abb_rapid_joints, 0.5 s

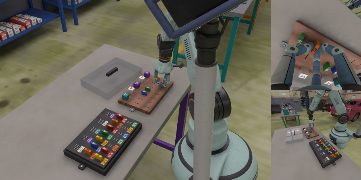R joints 44 25 117 9 34 -142, 295 -303 37, -1 1 -100, 0 100 1, 3, tips 0 -12 146, 5 6 143, -5 6 143. Torso joints 289. Base. Camera -170 766 904, 40 -68 -62, -86 -51 0
MoveAbsJ [44.4,25.3,117.0,9.0,33.5,-141.9], vmax, fine, tool0;
g_MoveTo 2.6;
Set_thumb [0.0,-12.2,145.6];
Set_index [4.9,6.1,143.3];
Set_middle [-4.7,6.2,142.8];
Set_torso [288.7];
Set_base [0.0,0.0,0.0];

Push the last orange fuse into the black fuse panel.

MoveAbsJ [44.3,22.3,117.1,8.4,36.5,-141.0], vmax, fine, tool0;
g_MoveTo 46.6;
Set_thumb [0.0,24.6,115.7];
Set_index [-30.4,-17.9,101.1];
Set_middle [29.4,-17.3,102.3];
Set_base [-0.2,0.1,0.0];
